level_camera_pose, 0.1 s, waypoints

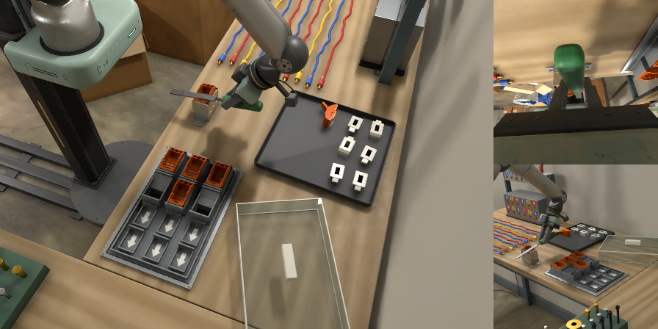R -30 727 702, -57 80 20, -35 -1 -94, 26. Base. Camera 814, 1 82 57, 100 -2 0
R492682426443580520465499406026 B500500500

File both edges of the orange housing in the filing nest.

R490682427445581520465500406019
